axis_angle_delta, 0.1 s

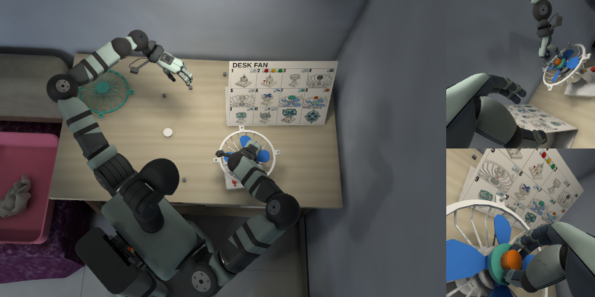R 482 0 180, 2 1 -100, 97 24 2, 21, tips 10 22 104, 21 56 105, 5 55 105, -8 35 48. L 462 335 313, 15 -36 -92, -33 86 -39, 53, tips 12 -6 104, 20 -72 105, 5 -72 105, -8 -34 55. Base. Camera -7 -260 1580, 29 23 -93, 71 -70 5

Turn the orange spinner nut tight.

right position: -0.1 0.3 0.1; rotation: -0.01 -0.02 -1.00 18.1; gripper: 0.8; thumb: -0.1 -0.1 0.0; index: 0.0 0.0 0.0; middle: 0.0 0.0 0.0; ring: 0.0 0.0 0.0
left position: 0.0 0.0 0.0; gripper: 5.3; thumb: 0.0 0.0 0.0; index: 0.0 0.0 0.0; middle: 0.0 0.0 0.0; ring: 0.0 0.0 0.1
